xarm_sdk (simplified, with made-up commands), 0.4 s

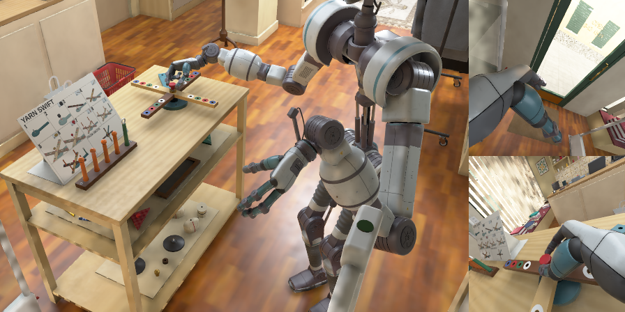R 477 -775 106, 63 58 -52, 69 -73 3, 16, tips 23 32 154, 24 82 155, 9 56 79. L 619 342 382, 70 -44 -57, -48 -87 10, 119, tips 21 14 152, 30 -130 154, 6 -130 154. Base. Camera 1030 1157 1182, -33 -72 -61, -91 41 1
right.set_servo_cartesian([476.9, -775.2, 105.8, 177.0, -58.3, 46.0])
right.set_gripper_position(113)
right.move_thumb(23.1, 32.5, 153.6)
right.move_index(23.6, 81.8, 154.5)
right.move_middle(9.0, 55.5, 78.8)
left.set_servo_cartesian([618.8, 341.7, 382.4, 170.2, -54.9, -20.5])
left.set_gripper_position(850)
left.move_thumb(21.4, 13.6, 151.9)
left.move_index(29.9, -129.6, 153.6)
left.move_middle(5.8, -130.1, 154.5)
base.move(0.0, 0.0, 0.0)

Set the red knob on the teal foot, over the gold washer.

right.set_servo_cartesian([476.4, -774.3, 103.8, 175.7, -58.3, 28.8])
right.set_gripper_position(5)
right.move_thumb(23.4, 46.1, 150.7)
right.move_index(25.1, 69.6, 151.4)
right.move_middle(9.0, 55.6, 78.8)
left.set_servo_cartesian([619.3, 340.8, 382.6, 170.2, -54.9, -20.5])
left.move_thumb(21.3, 13.5, 151.9)
base.move(0.1, -0.1, 0.0)
